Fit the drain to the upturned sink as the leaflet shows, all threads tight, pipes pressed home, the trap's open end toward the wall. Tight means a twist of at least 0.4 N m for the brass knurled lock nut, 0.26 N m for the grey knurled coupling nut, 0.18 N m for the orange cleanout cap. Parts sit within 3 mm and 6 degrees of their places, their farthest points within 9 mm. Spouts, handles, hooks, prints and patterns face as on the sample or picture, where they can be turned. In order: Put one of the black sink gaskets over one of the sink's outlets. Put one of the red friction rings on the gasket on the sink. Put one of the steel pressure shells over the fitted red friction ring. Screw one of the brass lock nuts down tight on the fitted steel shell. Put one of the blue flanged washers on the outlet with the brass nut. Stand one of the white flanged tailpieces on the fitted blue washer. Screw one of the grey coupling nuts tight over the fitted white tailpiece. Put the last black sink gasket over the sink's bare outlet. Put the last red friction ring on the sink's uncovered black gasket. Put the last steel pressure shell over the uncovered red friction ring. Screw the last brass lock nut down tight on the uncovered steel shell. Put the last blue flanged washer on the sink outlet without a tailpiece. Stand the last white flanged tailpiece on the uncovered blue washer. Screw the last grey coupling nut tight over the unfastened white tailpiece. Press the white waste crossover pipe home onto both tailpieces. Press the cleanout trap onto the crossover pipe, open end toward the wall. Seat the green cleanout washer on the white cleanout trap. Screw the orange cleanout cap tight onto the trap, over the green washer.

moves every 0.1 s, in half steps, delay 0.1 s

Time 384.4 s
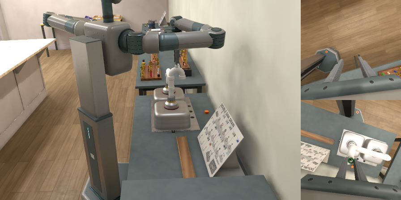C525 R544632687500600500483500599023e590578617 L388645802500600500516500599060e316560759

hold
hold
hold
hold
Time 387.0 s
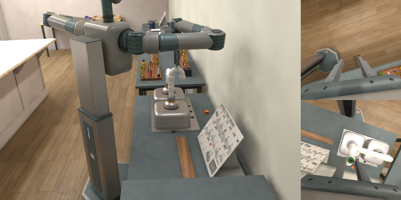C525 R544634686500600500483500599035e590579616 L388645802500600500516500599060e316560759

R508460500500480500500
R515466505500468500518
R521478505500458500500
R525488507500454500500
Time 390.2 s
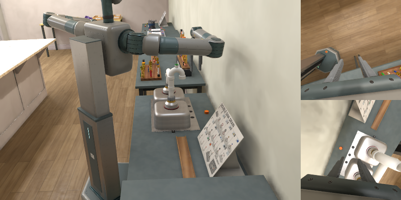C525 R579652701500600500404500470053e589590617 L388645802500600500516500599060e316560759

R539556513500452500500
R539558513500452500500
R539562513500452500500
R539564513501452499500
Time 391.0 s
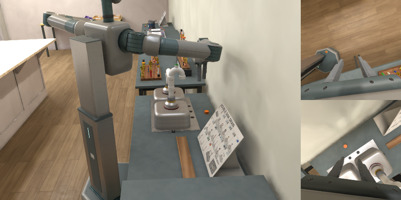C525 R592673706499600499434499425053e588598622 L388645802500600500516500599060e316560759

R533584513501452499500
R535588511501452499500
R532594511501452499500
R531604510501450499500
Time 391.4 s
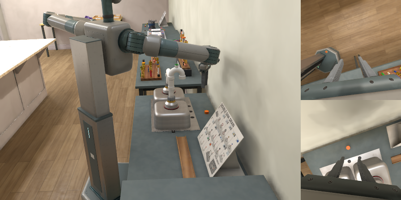C525 R597688709500600500457499410053e586604626 L388645802500600500516500599060e316560759

R528610510501450499500
R527622508501452499500
R522630507501456499500
R517634504501464499500
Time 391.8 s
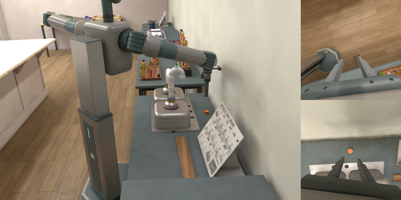C525 R602707711499600500484500401053e582612632 L388645802500600500516500599060e316560759

R511630503501474499500
R506608500
R503578497500494497500
R501542499
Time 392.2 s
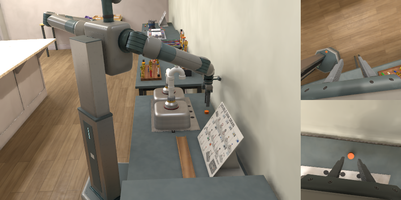C525 R604727712499600500498500400053e576623640 L388645802500600500516500599060e316560759

R500518497
hold
hold
hold
hold
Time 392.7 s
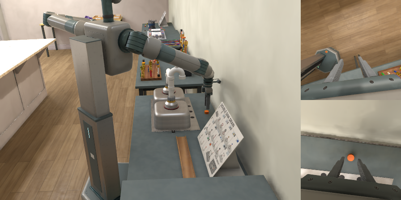C525 R604731712500600500499500400053e574626642 L388645802500600500516500599060e316560759

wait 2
R499510499
R499524499
R497544497
R497556497
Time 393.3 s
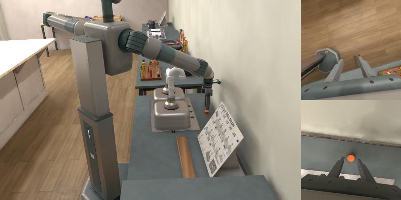C525 R604733712500600500499500400053e573627642 L388645802500600500516500599060e316560759

R499554496
R499542499
R500524497
hold
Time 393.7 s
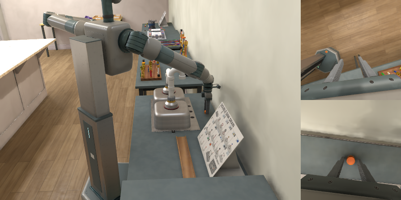C525 R604742712500600500499500400053e568631647 L388645802500600500516500599060e316560759

hold
hold
R499498496500500500460
R500498497500500500460
R500498497500500500460
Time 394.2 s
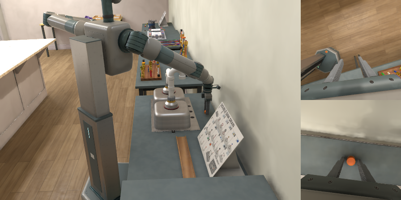C525 R604743712500600500499500400038e567632648 L388645802500600500516500599060e316560759

R500498497500500500490
R500498497500500500490
R500498497500500500490
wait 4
R499484499
R497464497
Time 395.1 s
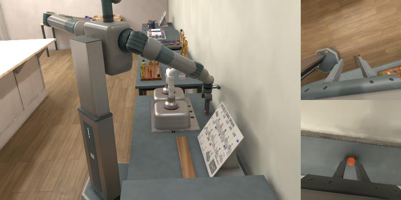C525 R604743712500600499499499400033e567632648 L388645802500600500516500599060e316560759

R496430496500496500500
R492402494501490501500
R482380489501478501500
R474370486501468501500
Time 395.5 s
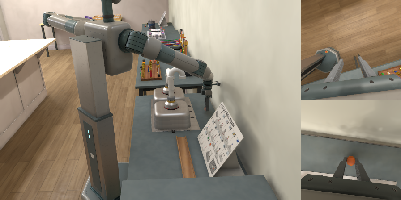C525 R604734712501600499501499400033e573627642 L388645802500600500516500599060e316560759

R465366483499460501500
R460364480499456501500
R453366478499456501500
R450368475500454503500
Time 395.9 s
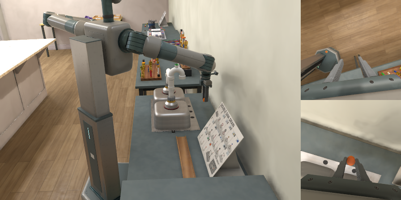C525 R599713710501600500521500402033e581615632 L388645802500600500516500599060e316560759

R446370474500454503500
R445370472499452501500
R442372472499452501500
R440376473499450501500
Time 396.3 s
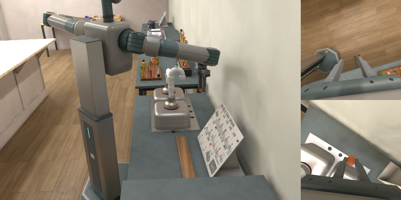C525 R591691706501600501545500411033e586604623 L388645802500600500516500599060e316560759

R439380472497450503500
R439382472497452503500
R439384472499452501500
R439386472499452501500
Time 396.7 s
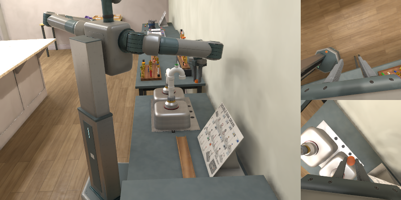C525 R581671702501600500568499427033e589593618 L388645802500600500516500599060e316560759

R439390472500452503500e506440486
R439392472499452501500
R439396472499452501500
R439400472499452501500
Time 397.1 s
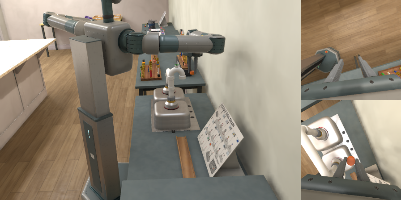C525 R571653698501600500585499448033e590584615 L388645802500600500516500599060e316560759

R439404472499452501500
R442408472499452501500
R443414474499452501500
R443420474499452501500
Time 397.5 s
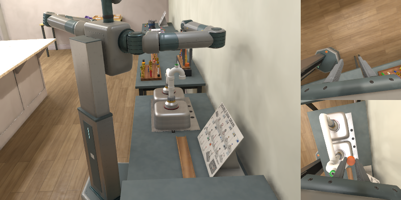C525 R561637694501600500596499473033e590575614 L388645802500600500516500599060e316560759

R444426475499452501500e498454504
R446432474501452501500
R450442475500452500500
R453454475500452500500
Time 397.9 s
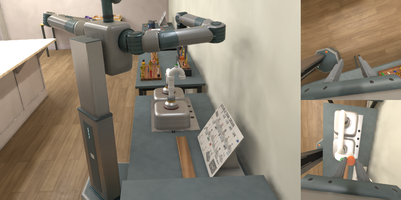C525 R552624690501600500600499500033e590568615 L388645802500600500516500599060e316560759

R460470480499454501500
R468490483499460501500
R478510488499472501500
R489524491
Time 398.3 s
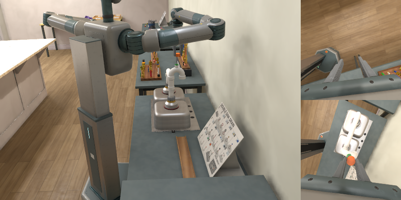C525 R545619687500600500596500526033e589565616 L388645802500600500516500599060e316560759

R495524494
hold
hold
hold
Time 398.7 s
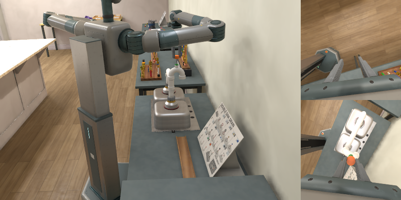C525 R543622686500600499595500533033e590567616 L388645802500600500516500599060e316560759

hold
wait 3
R500508497
R500520494
R500536494
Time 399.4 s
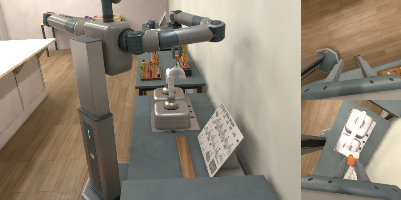C525 R543622686500600500595500532033e590567616 L388645802500600500516500599060e316560759

R500546494
R500544494e503526494
R500538494e502520496
R500528494e500512497
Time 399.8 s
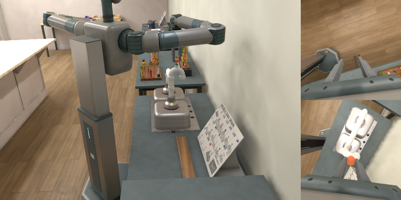C525 R543630686500600499595500532033e590572616 L388645802500600500516500599060e316559759

R500520497
R500512497
hold
hold
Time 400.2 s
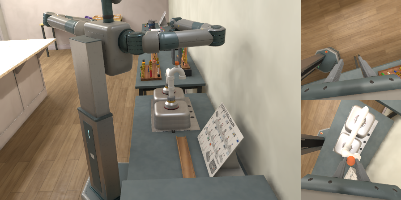C525 R543633686500600500595500532033e590574615 L388645802500600500516500599060e316560759

hold
hold
R499502496
R499506496
R500510497
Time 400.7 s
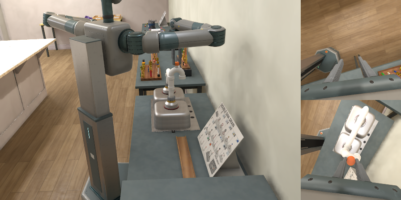C525 R543634686500600500595500532033e590574615 L388645802500600500516500599060e316560759

R500510497
hold
hold
hold
R500504497500522500500
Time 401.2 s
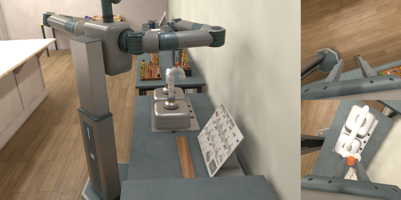C525 R543635685500600500595500532033e590575615 L388645802500600500516500599060e316560759

R500504497500548500500
R500504497500584500500
R500504497500612500500
R500504497501632499500e500492500
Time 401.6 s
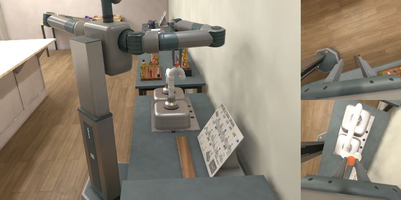C525 R543635685500600500599500511033e590575615 L388645802500600500516500599060e316560759

R500504497501640499500
R500504497500642500500
R501504499500642500500e500492500
R501504499500642500500
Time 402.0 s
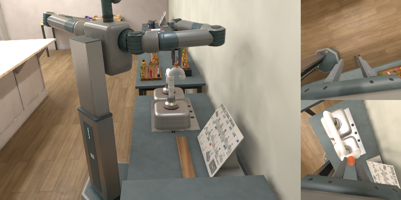C525 R543635686500600500580500440033e590574615 L388645802500600500516500599060e316560759

R501504499500642500500
R501504499500642500500
R503504497500642500500e497488503
R503502497499642499500
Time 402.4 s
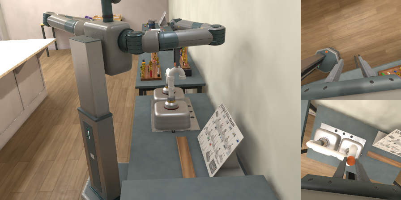C525 R543635686499600500512500401033e590572615 L388645802500600500516500599060e316560759

R503502497499644499500
R502502496499644499500
R502502496500644500500
R502502496500642500500e499490501
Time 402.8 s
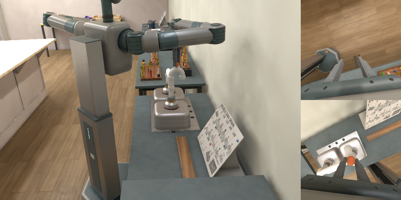C525 R543635686500600500437500423033e590571615 L388645802500600500516500599060e316560759

R502502496500642500500
R502502496500642500500
R502502496500642500500e499488501
R502502496500642500500
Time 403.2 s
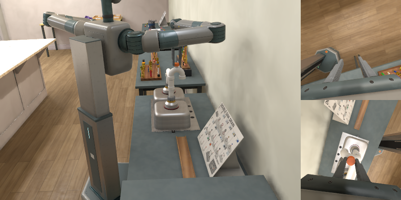C525 R543635686500600500400500492033e590569614 L388645802500600500516500599060e316560759

R500502494500642500500
R500500494500642500500e499490501
R500500494500644500500
R500500494500644500500
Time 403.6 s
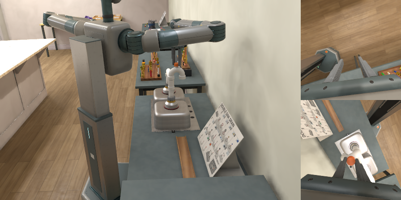C525 R544635686500600500425500566033e590567614 L388645802500600500516500599060e316560759

R499500496500642500500e500488500
R499500496500640500500
R499500496500638500500
R499500496500620500500e500492500
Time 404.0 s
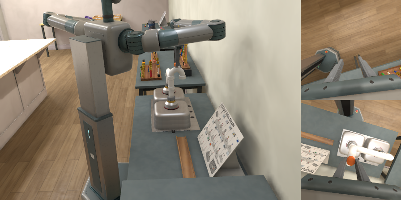C525 R544635686500600500497500600033e589565614 L388645802500600500516500599060e316560759

R500500497500594500500
R500500497500558500500
hold
hold
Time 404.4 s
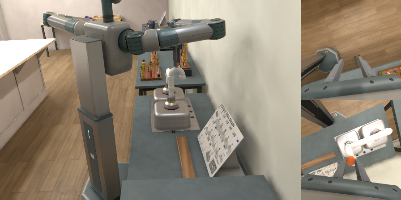C525 R544635686500600500552500585033e589564614 L388645802500600500516500599060e316560759

hold
hold
R500500497500500500512
hold
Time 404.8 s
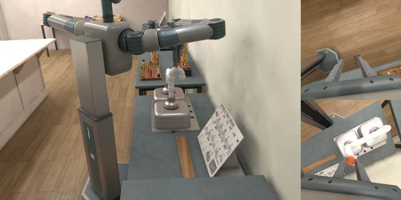C525 R544635686500600500556500583033e589564614 L388645802500600500516500599060e316560759

hold
hold
R499498496500496500500
R499498496501478501500
R499498496501452501500
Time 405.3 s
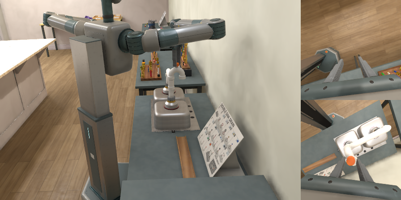C525 R544635686500600500556500583045e589564614 L388645802500600500516500599060e316560759

R500500497500416500500e501506501
R500500497500388500500
R500498497501368499500e500506503
R500498497500362500500
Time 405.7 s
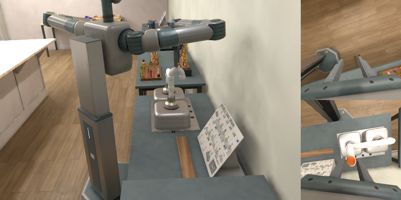C525 R544635686500600500520500598045e589565614 L388645802500600500516500599060e316560759

R500498497501358499500
R500498497500358500500e501508501
R500498497501358501500
R500498497500358500500
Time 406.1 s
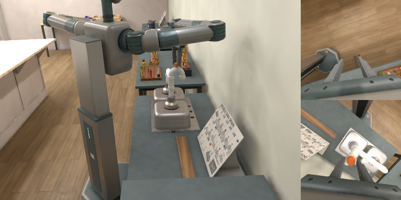C525 R544635686500600500444500583045e590567614 L388645802500600500516500599060e316560759

R499500496500358500500
R499500496500356500500e501510501
R499498496500356500500
R500498497500358500500
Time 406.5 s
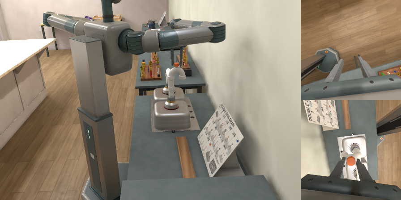C525 R544635686500600500401500516045e590569614 L388645802500600500516500599060e316560759

R500498497500358500500e501510501
R500500497500358500500
R500498497500358500500
R499498496500358500500e500510503
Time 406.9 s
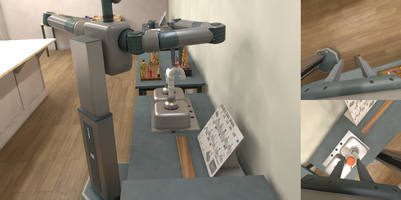C525 R544635686500600500421500439045e590570615 L388645802500600500516500599060e316559759

R500498497500358500500
R499498496500356500500e500504500
R500500497500356500500
R500500497500358500500
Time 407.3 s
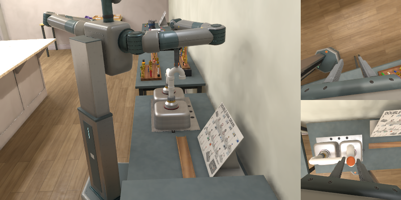C525 R544635686500600500490500401045e590572615 L388645802500600500516500599060e316560759

R500500497500358500500
R500498497500358500500e500510503
R500498497500358500500
R499498496500358500500
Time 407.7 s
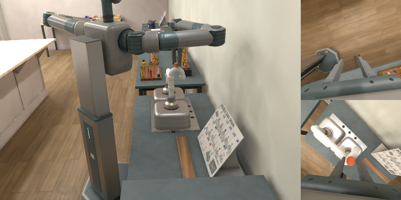C525 R544635686500600500566500425045e590574615 L388645802500600500516500599060e316560759

R499498496500358500500e498504504
R499498496500360500500
R500498497500380500500
R500498497500406500500
